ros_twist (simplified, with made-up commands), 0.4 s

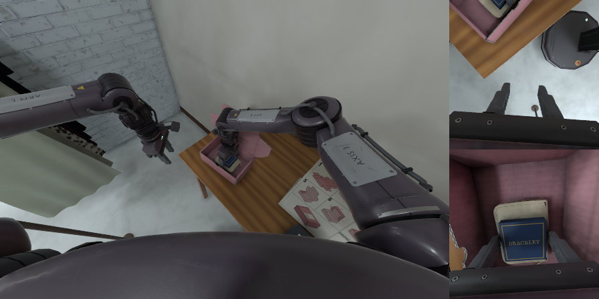R 534 -17 42, 0 -1 -100, 78 -63 0, 81. L 443 219 215, -1 -14 -99, -100 0 1, 46. Base. Head 0 55. Camera 129 2 711, 57 0 -82, 0 -100 0

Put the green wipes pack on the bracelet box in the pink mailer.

right_twist: {linear: {x: -0.002, y: -0.005, z: 0.002}, angular: {x: 0.00, y: 0.00, z: 0.00}}
right_gripper: {position: 0.081}
left_twist: {linear: {x: 0.000, y: 0.000, z: 0.000}, angular: {x: 0.00, y: 0.00, z: 0.00}}
left_gripper: {position: 0.046}
cmd_vel: {linear: {x: 0.000, y: 0.000}, angular: {z: 0.000}}
head: {pan: 0.00, tilt: 0.00}
